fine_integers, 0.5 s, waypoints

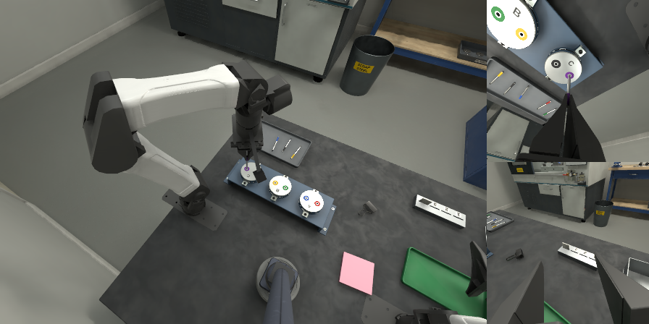R 283 -368 128, 80 53 -27, 58 -80 14, 75. L 220 211 116, 21 15 -97, -56 83 0, 4. Camera -99 36 633, 48 28 -83, 51 -86 0
28345,-36842,12775,-21634,-8226,-17109,7500,21984,21069,11596,-8462,27616,1192,374

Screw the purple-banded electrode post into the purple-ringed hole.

28344,-36837,12774,-21647,-8219,-17112,7500,21979,21113,11585,6896,28129,-866,60
